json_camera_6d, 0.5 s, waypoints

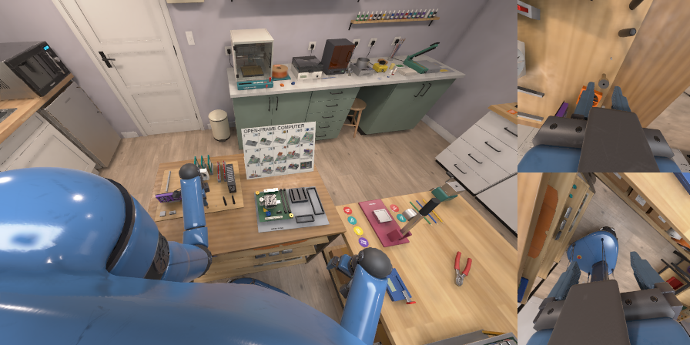R 318 384 649, 0 62 79, 82 45 -36, 94. L -273 138 859, 0 61 79, 35 74 -58, 35. Base. Head 20 52. Camera 1703, 0 -61 -79
{"right": {"position": [0.318, 0.384, 0.649], "rotation": [0.576, -0.645, 0.502, 0.818, 0.452, -0.356], "gripper": 0.094}, "left": {"position": [-0.273, 0.138, 0.859], "rotation": [0.937, -0.276, 0.215, 0.350, 0.739, -0.575], "gripper": 0.035}, "base": [0.000, 0.000, 0.000], "head": [0.349, 0.909]}

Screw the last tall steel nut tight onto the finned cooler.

{"right": {"position": [0.317, 0.384, 0.649], "rotation": [0.576, -0.645, 0.502, 0.818, 0.452, -0.357], "gripper": 0.094}, "left": {"position": [-0.272, 0.160, 0.886], "rotation": [0.940, -0.269, 0.210, 0.341, 0.742, -0.577], "gripper": 0.035}, "base": [0.000, 0.000, 0.000], "head": [0.347, 0.909]}
